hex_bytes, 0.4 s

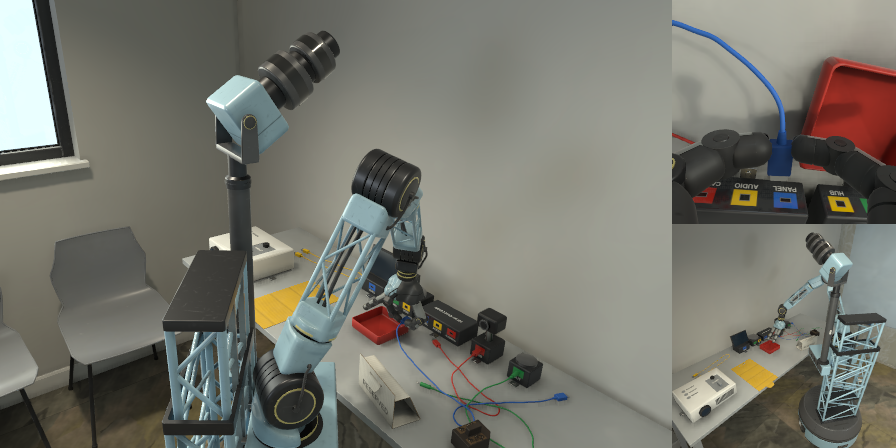R 231 909 1420, 2 99 11, -72 -6 69, 13, tips 0 -21 156, 30 125 157, 0 15 159, -30 125 156. Base. Camera 1794, 1 38 93, 100 -2 0

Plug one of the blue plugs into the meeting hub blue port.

5BA8EA95B8018D785AFFF800800800800800800800800800800800800800800800
